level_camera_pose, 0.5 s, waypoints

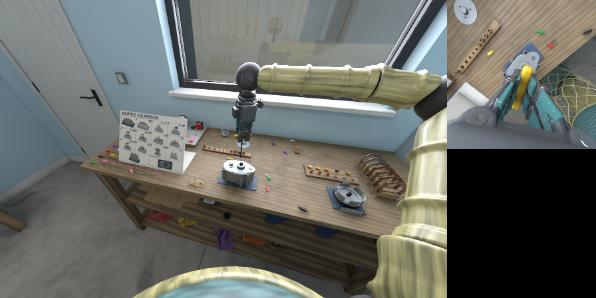R 82 349 530, -1 100 0, 25 0 -97, 14. Base. Camera 618, 0 62 79, 100 0 0
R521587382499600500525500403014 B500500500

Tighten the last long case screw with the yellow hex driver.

R530591385500600500594500467000
